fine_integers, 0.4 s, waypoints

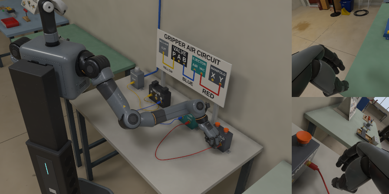R 238 -773 953, 7 -3 -100, -45 -89 0, 27, tips 17 25 124, 25 69 125, 6 68 125, -13 40 67. L 472 352 1039, 40 2 -91, 36 -92 13, 26, tips 17 -26 123, 25 -68 125, 6 -69 124, -13 -40 67. Base. Camera -957 -919 2059, 75 33 -58, 41 -91 1
23755,-77305,95308,30371,-7254,1244,2686,1704,2508,12402,2549,6864,12451,560,6825,12481,-1312,4048,6684,47166,35223,103901,29596,5910,6333,2606,1698,-2561,12343,2539,-6768,12482,560,-6866,12425,-1310,-4017,6680,0,0,0

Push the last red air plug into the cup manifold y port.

19676,-72252,101629,28969,-3873,2318,3772,1701,1918,12332,2554,7410,12452,560,7412,12407,-1331,4001,6651,47106,35400,103893,29587,5910,6335,2588,1684,-2525,12346,2547,-6843,12480,560,-6872,12417,-1327,-4016,6691,1,0,-15
